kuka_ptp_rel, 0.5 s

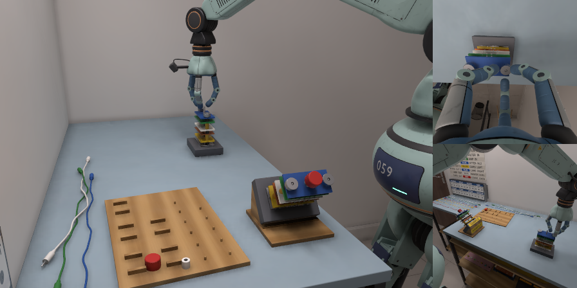R joints 50 55 61 4 61 67, 424 -500 148, 1 0 -100, -47 -88 0, 24, tips 0 -20 147, 17 10 146, -17 10 147. Torso joints 320. Base. Camera 708 654 405, -26 -91 -32, -96 28 0

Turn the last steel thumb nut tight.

PTP_REL {A1 -0.05, A2 0.74, A3 0.08, A4 0.01, A5 -0.80, A6 -0.01}
GRIP(28.4)
